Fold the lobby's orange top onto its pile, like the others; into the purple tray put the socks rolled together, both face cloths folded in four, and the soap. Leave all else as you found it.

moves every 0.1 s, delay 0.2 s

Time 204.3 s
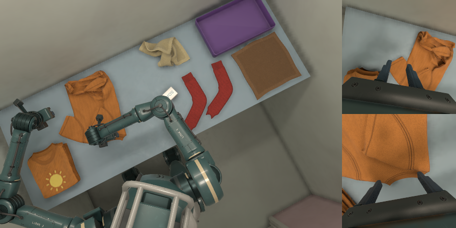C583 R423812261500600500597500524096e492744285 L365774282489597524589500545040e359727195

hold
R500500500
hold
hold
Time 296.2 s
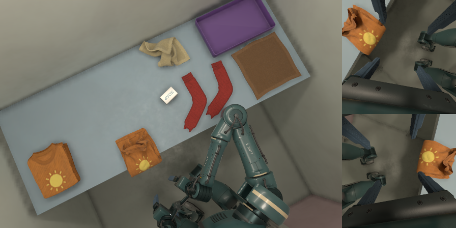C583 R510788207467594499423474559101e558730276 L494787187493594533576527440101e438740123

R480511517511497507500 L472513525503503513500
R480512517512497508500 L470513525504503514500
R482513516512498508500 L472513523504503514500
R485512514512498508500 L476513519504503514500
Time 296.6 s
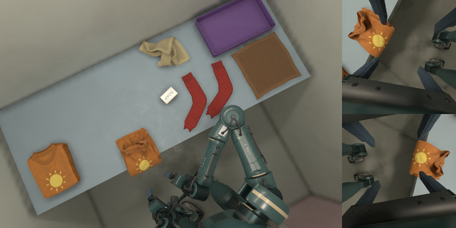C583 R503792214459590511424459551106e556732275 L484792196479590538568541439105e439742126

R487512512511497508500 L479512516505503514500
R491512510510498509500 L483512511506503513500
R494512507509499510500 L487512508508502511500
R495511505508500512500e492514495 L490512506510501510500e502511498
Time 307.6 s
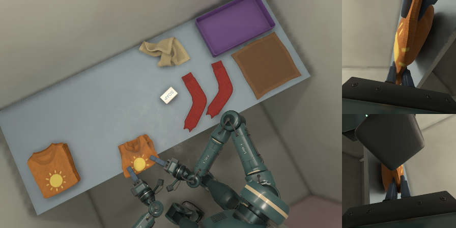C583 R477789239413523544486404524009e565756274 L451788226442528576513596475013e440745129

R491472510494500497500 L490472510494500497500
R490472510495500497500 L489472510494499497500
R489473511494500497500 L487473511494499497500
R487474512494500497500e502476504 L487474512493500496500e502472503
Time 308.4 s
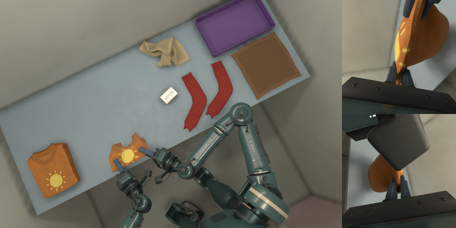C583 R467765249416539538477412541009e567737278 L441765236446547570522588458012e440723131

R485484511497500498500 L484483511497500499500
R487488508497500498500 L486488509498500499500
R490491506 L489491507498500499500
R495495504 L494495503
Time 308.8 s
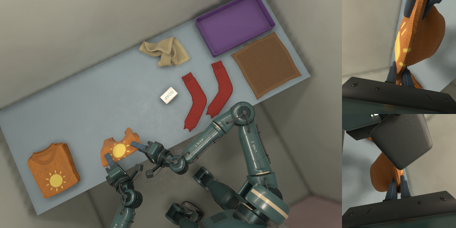C583 R461758254417543536475414545009e566732278 L435757241447551568524585454012e441718133

hold
hold
hold
hold
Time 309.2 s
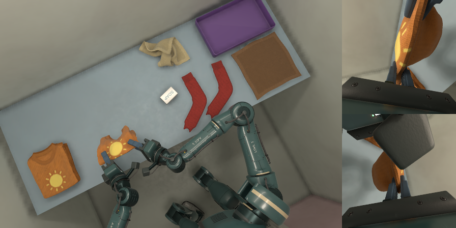C583 R459756255417543536475415546009e565732278 L433756242447552567524585453012e441717133

hold
L500501500
R500501501 L500502500
hold
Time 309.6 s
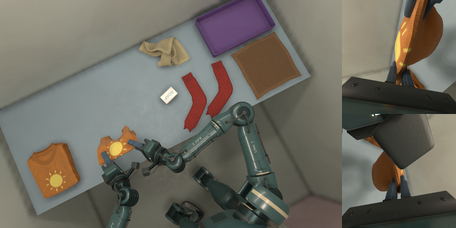C583 R459756255417543536475415546009e565732278 L433756241447552567524585453012e441718133

hold
hold
hold
hold
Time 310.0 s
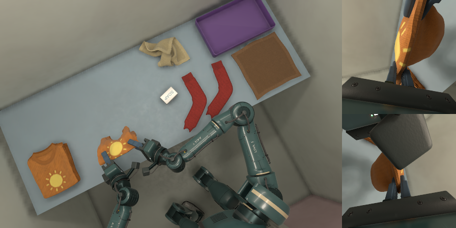C583 R459757255417543536475415546009e565732278 L433756241447552567524585453012e441718133

hold
hold
hold
hold
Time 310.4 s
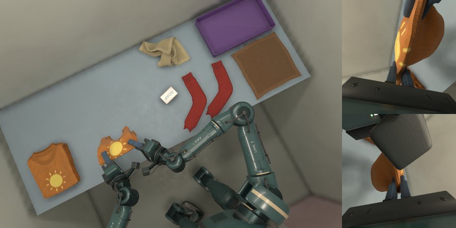C583 R459757255418543536475415546009e565732278 L433756242447552567524585453012e441718133

hold
hold
hold
hold
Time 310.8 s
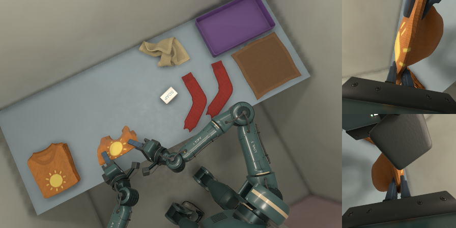C583 R459757255417543536475415546009e565732278 L433756242447552567524585453012e441718133

hold
hold
hold
hold
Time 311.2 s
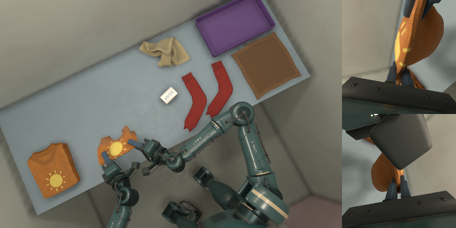C583 R459757255417543536475415546009e565732278 L433756242447552567524585453012e441718133

B506502500
B517506500
L498501500 B531510500
B542513500
B551516500
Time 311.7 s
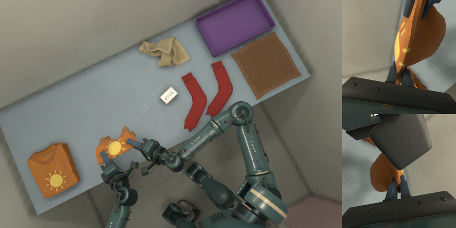C583 R455756256417543536475414546009e559732280 L429756243447552567524585453012e435718135

B557518500
B558519500
R500500500 B555518500
B549516500
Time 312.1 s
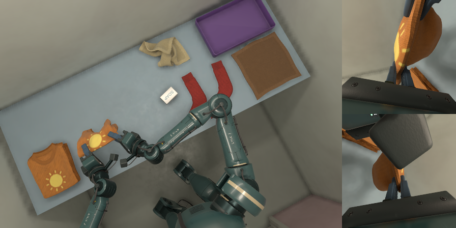C583 R432757265417543536475415546009e535732289 L407756251447552567524585453012e411718144

B541513500
B529509500
B515505500
hold
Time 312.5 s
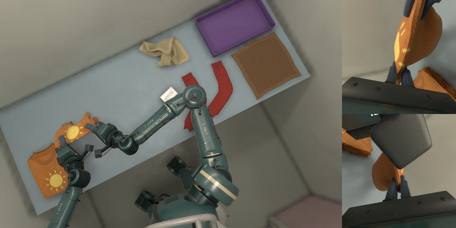C583 R412757272418544536475415546009e517732296 L386756259448552567524585453012e393718151

hold
hold
hold
hold
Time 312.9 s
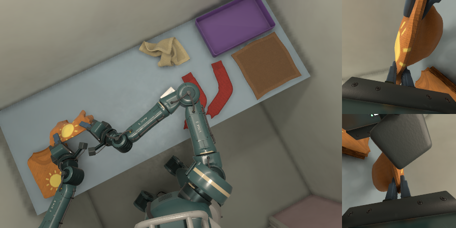C583 R411756273417543536475415546009e516732296 L385756259447552567524585453012e392718151

hold
hold
R500500500
hold
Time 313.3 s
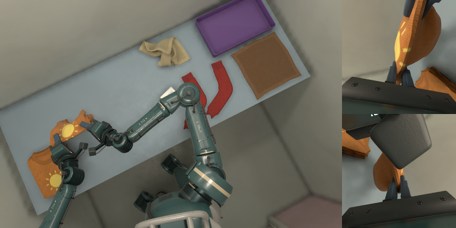C583 R410757273417543536475415546009e516732296 L385756259447552567524585453012e392718151

hold
hold
hold
hold
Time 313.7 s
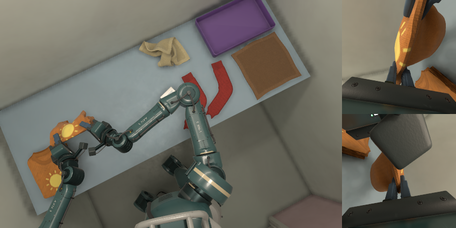C583 R410757273418543536475415546009e516732296 L384756259447552567524585453012e392718151

hold
hold
hold
hold
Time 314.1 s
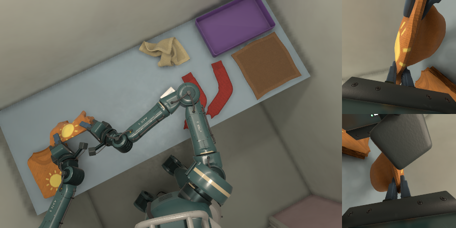C583 R410757273417543536475415546009e516732296 L384756259447552567524585453012e392718151

hold
hold
hold
hold
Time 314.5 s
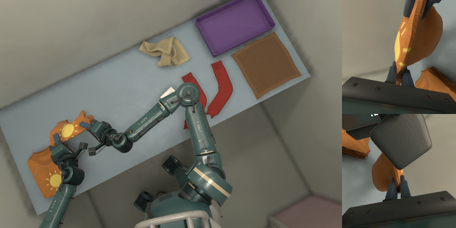C583 R410757273417543536475415546009e516732296 L384756259447552567524585453012e392718151

hold
hold
hold
hold
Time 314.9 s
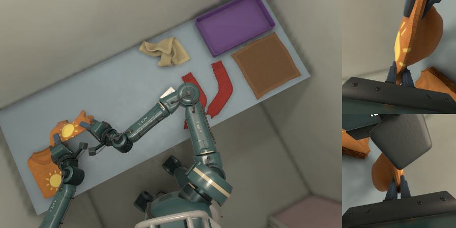C583 R410757273417543536475415546009e516732296 L384756259447552567524585453012e392718151

hold
hold
hold
hold
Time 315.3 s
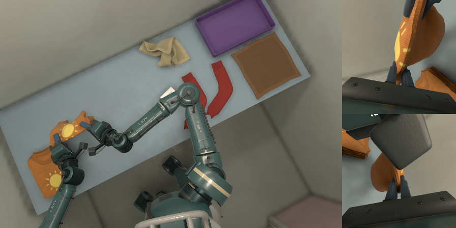C583 R410757273417543536475415546009e516732296 L384756259447552567524585453012e392718151

hold
hold
hold
R492500501 L491500501
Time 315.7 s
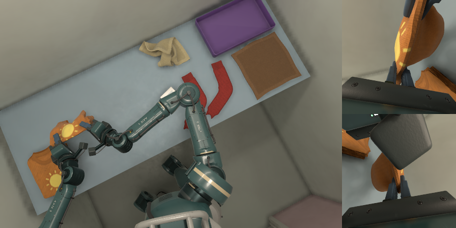C583 R410757273417543536475415546009e516732296 L384756259447552567524585453012e392718151

R482500502 L482500502
R471501502 L472500502
R466501501 L465500502
R463500500 L463499502
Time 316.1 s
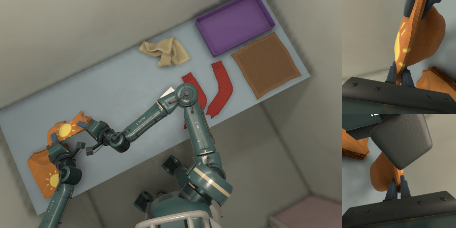C583 R405757274418543536475415546009e511732294 L379756260447552567524585453012e392719150

R463500499 L463499501
R464501498 L464499499
R464501496 L464500497
R462501495e470497481 L463501496e500499500
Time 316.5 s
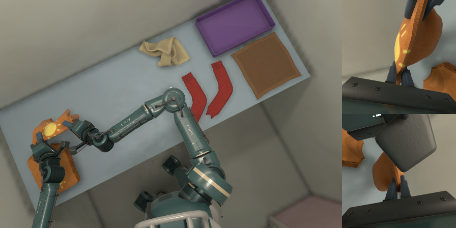C583 R389757274418543536475415546009e498733288 L363756261447552567524585453012e391720149

R461502494 L461502495e500500501
R461504493 L462502494
R463506491499500499500 L463505492
R466508490 L467506491
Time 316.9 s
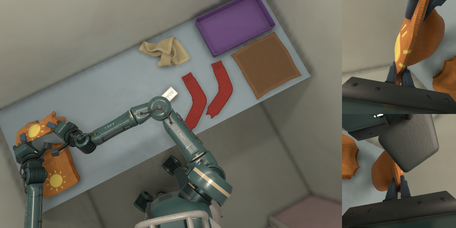C583 R373757272417543536475414545009e485732279 L347756259447552567524585453012e391721149

R471509488 L472509490
R478515487 L478515488
R485520486 L484519487
R491520488 L490519488
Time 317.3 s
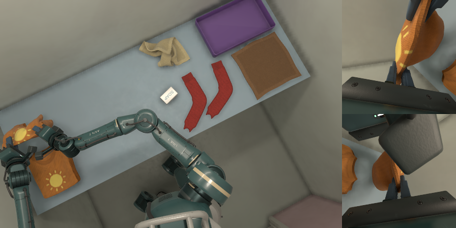C583 R359761268418544536475415546009e475735268 L333760255447552567524585453012e391725149

R494515491 L495515492
R498508495 L499508496
R500502498 L500503498
L501500500499500500500
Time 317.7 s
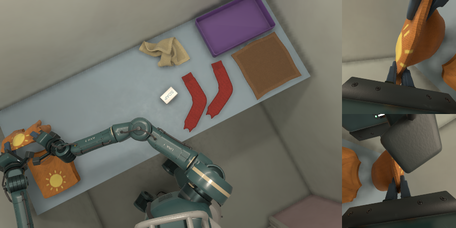C583 R355768264418544536475415546009e472739263 L329767251447552567524585453012e390729146

R500500500 L500500500
hold
hold
hold
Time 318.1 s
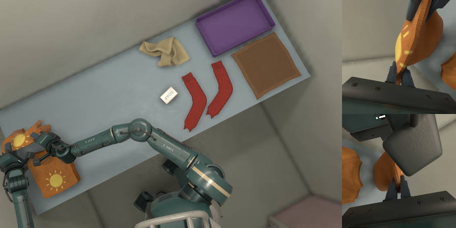C583 R355768264418544536475415546009e472739263 L329768251447552567524585452012e390728146

L501499500
R501499499 L502499500
hold
hold
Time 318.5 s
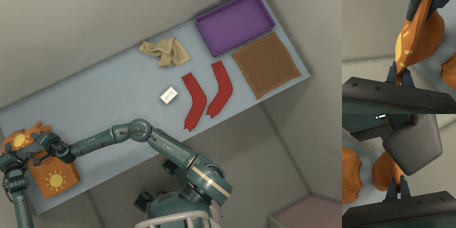C583 R355768263418544536475415546009e472739263 L329767251447552567524585452012e390728146

hold
hold
hold
hold
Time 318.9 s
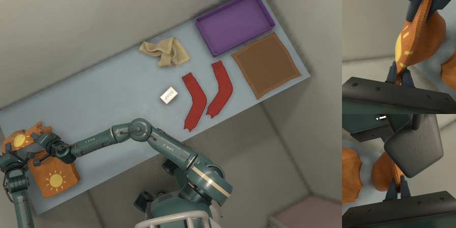C583 R355768263418544536475415546009e472739263 L330767250447552567524585452012e390728146

hold
hold
hold
hold
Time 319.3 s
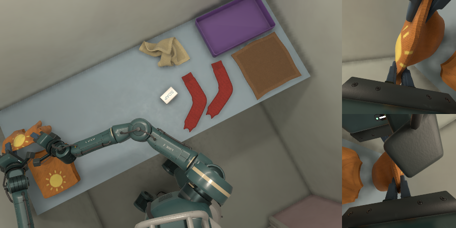C583 R355768263418544536475415546009e472739263 L330767250447552567524585452012e390728146

hold
hold
hold
hold
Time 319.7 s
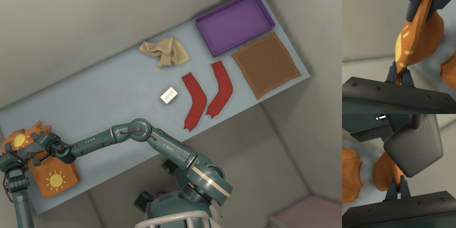C583 R355768263418544536475415546009e472739263 L330767251447552567524585452012e390728146

hold
hold
hold
R502503496 L502503496
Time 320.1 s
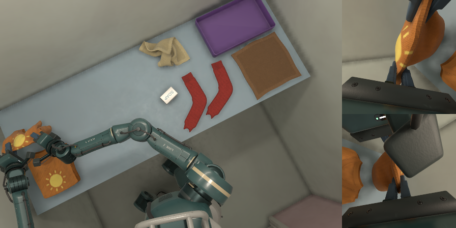C583 R355768263418544536475415546009e472739263 L330767251447552567524585452012e390728146

R504506492 L504506492
R507509489 L506510488
R509511487 L508511485
R509512485 L509512484
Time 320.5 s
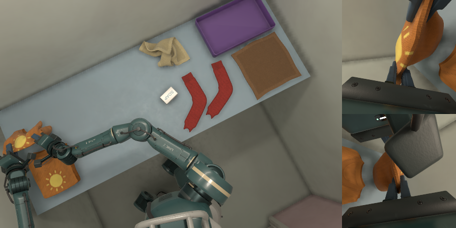C583 R356770261418544536475415546009e472740264 L331769248447552567524585452012e389729142

R508511484e500504500 L509512484e497503481
R509511484e500503500 L509512484e498503482
R509511484 L508512484e499505483
R509511484500499501500 L508512484501500500500e499508481
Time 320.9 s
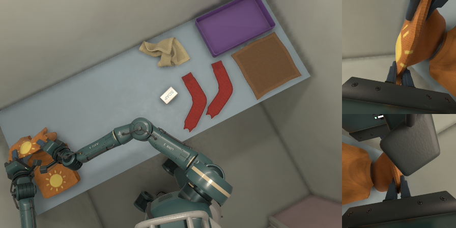C583 R360775254418544536475415546009e473743264 L334774241447552567524585452012e388731134

R508511484501499501500e501505500 L509511484502500500500e500510481
R509510485502500501500e499508497 L509511484502500501500e500510480
R509509483e499508496 L509511484502500501500
R509510483501500501500 L509511484502500501500
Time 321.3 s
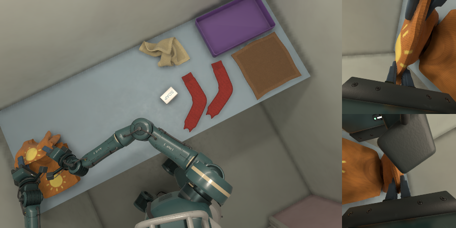C583 R364780248417542536475414544009e473746264 L338779234447551568523586454012e388735126

R508510484502500501500 L509511484
R509511484502500501500 L509510484502500500500
R509510484502500501500 L508510484502500501500
R508509484502500501500 L508510484502500501500
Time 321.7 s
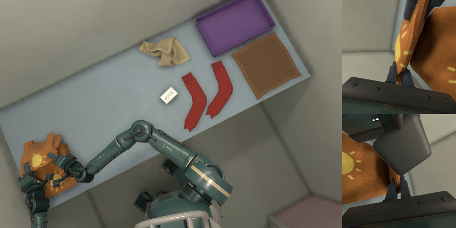C583 R367784240416540537476412542009e473749262 L342783227446548569522587456012e390739117

R508510483502500502500 L509510484503500501500
R509510483503500502500 L509509484504500502500
R509509484504501502500 L508510483504500502500
R509509484504500502500e496505491 L508510483504500502500
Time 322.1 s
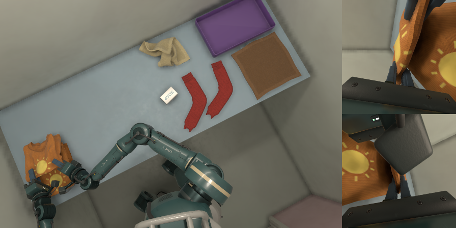C583 R371789233416537539478410539009e472753259 L346788220445544571520589460012e392745109

R509509483504500502500 L509509484504500502500
R509508483504500502500 L509508484504500502500
R508508483503500502500 L509508483504500502500
R508507485504500502500 L508507484504500502500
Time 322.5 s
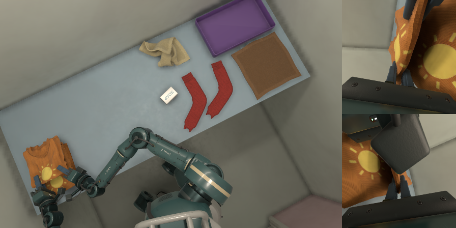C583 R375793226415532541481407533009e471756255 L349792213443538573517592466012e396750101

R507505486504500502500 L507506486504500502500
R506504489503500502500 L506504489503500501500
R504502493 L505503493502500501500
R502501496501500500500 L502501496
